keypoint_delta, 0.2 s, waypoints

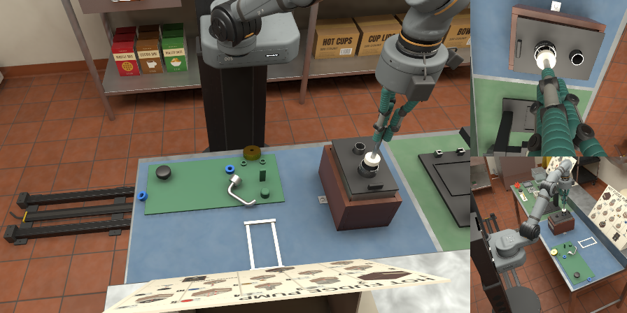R 283 526 517, 0 100 0, -85 0 52, 8. Base. Camera 1571, -3 75 66, 100 3 0

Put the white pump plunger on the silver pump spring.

R500511500493500504507500496 B500500500
